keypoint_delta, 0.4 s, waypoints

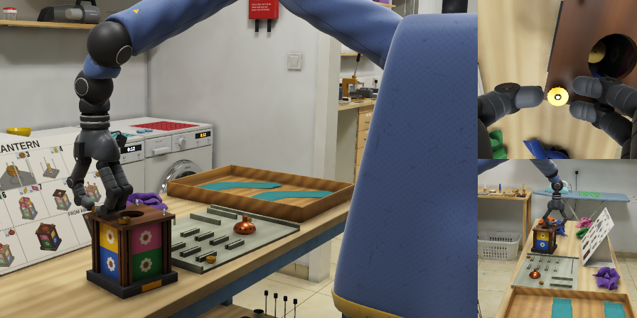R -292 350 1208, 0 100 0, 80 0 -59, 29, tips 0 -26 158, 15 25 160, -15 25 160. Camera 506, 0 19 98, 100 -2 0

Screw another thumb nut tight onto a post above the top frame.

R500499498496500462503501540t500500500i500501500m500500500
